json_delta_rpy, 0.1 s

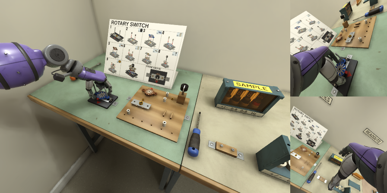R 415 -64 424, 0 0 -100, 100 0 0, 96, tips 15 -12 123, 21 106 124, 4 106 125, -13 107 122. L 481 393 26, 1 -2 -100, -76 65 -2, 36, tips 14 -11 125, 15 -81 125, 7 -44 74, -10 -40 66. Base. Head 25 42. Camera 181 35 394, 67 31 -67, 42 -91 0

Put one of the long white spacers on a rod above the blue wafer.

{"left": {"position": {"x": -0.1, "y": 0.0, "z": 3.6}, "grip": 0.37}}
